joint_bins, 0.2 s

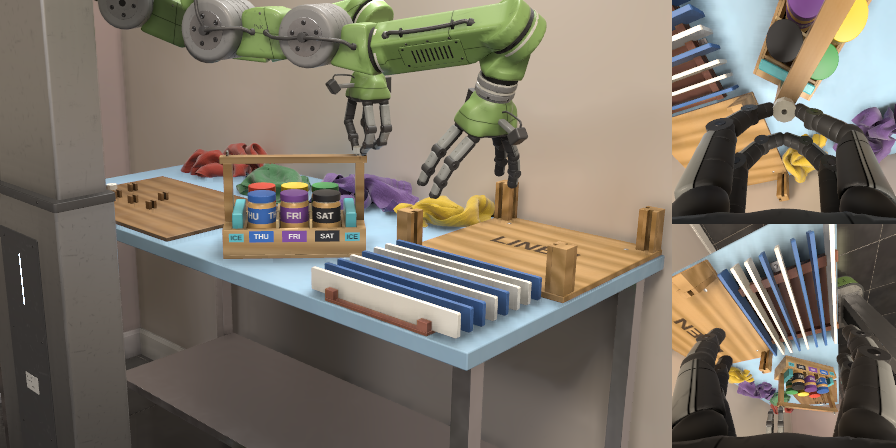R joints 70 15 61 24 128 154 -113, 291 -607 223, 11 33 -94, -95 31 0, 126, tips 18 -74 147, 18 74 147, -18 74 147, -18 -74 147. L joints -50 40 16 48 132 131 74, 450 -244 207, 0 0 -100, 32 95 0, 18, tips 18 17 146, 18 -17 146, -18 -5 141, -18 5 141. Torso joints 847. Base. Camera -818 -1402 532, 69 67 -27, 70 -71 0

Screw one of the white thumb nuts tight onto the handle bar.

128 128 128 128 128 128 128 255 128 128 128 128 128 128 128 128 128 128 128 128 128 128 128 128 128 128 126 7 128 128 128 128 128 128 128 128 128 128 128 128 128 128 128 128
